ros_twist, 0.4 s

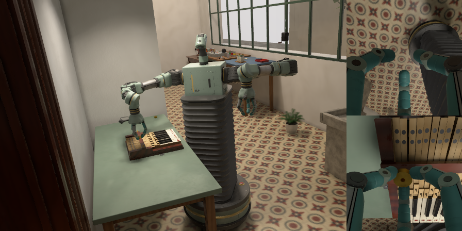R 552 -296 125, 0 0 -100, -100 -7 0, 20, tips 0 -19 146, 15 8 145, -15 9 145. L 371 332 220, 0 0 -100, 52 -85 0, 32, tips 0 24 147, 20 -12 147, -21 -12 147. Base. Camera 1965 555 771, -87 -38 -31, -36 93 -12

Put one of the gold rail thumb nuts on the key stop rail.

right_twist: {linear: {x: 0.024, y: 0.048, z: -0.016}, angular: {x: 0.00, y: 0.01, z: 0.02}}
right_gripper: {position: 0.005}
right_thumb: {thumb_x: 0.000, thumb_y: 0.000, thumb_z: 0.000}
right_index: {index_x: 0.000, index_y: 0.000, index_z: 0.000}
right_middle: {middle_x: 0.000, middle_y: 0.000, middle_z: 0.000}
left_twist: {linear: {x: 0.000, y: 0.001, z: 0.000}, angular: {x: 0.00, y: 0.00, z: 0.00}}
left_gripper: {position: 0.031}
left_thumb: {thumb_x: 0.000, thumb_y: 0.000, thumb_z: 0.000}
left_index: {index_x: 0.000, index_y: 0.000, index_z: 0.000}
left_middle: {middle_x: 0.000, middle_y: 0.000, middle_z: 0.000}
cmd_vel: {linear: {x: 0.000, y: 0.000}, angular: {z: 0.000}}
